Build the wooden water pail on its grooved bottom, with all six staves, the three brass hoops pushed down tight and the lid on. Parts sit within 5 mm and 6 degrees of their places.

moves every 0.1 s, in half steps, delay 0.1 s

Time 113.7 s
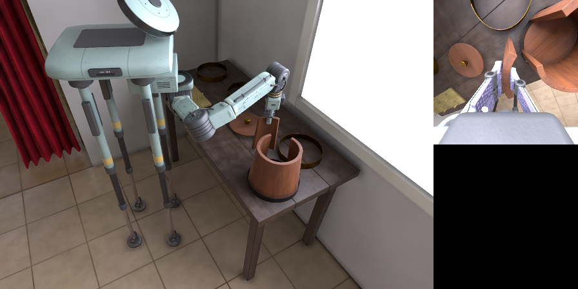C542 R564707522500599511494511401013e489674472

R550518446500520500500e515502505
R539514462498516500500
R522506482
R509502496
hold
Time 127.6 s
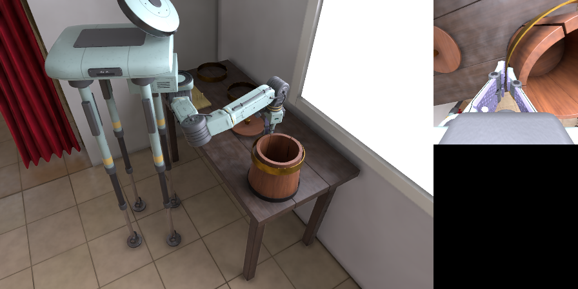C542 R563721515501600503524503403006e486678470

hold
hold
hold
R500486498
R500468498
R500450498
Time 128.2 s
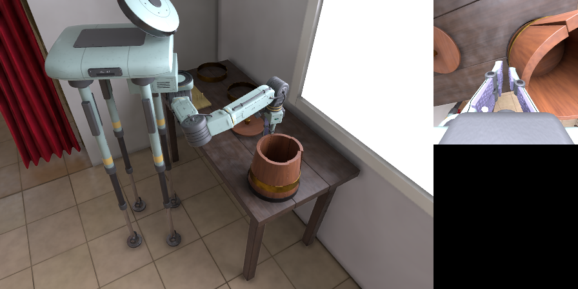C542 R563720515501600502524502403012e486678470

R500440498
R500444498e500468510
R500460500
R500480500
R500494500
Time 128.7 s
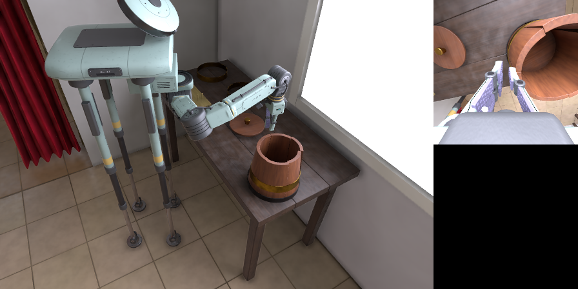C542 R563707514501600502524502403012e486672472

hold
hold
R501484494500500500488
R501472482
R501474451
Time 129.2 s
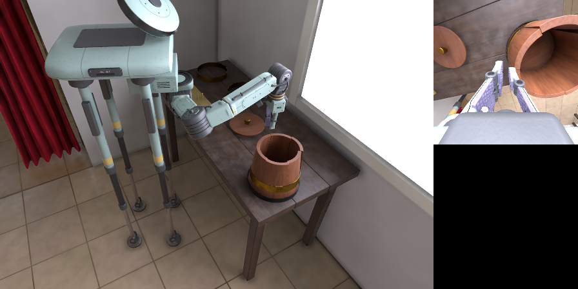C542 R564705513501600503524502403009e487671472

R500488421e475502491
R499498402498502500500e469502490
R500500398e466482498
R501500394498500502500e469482501
R500500396e480492498
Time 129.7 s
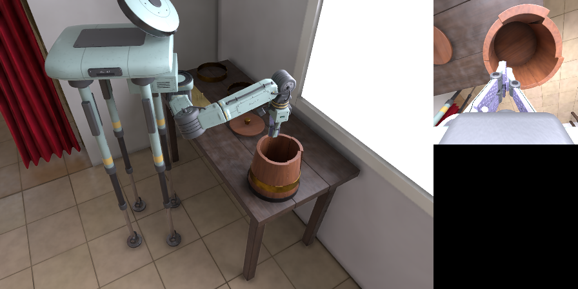C542 R564702492501600502523502403000e481670471

R500502398498500500500e491508494
R500502398496500499500e495508495
R502506411e500506498
R501512425
R500524455
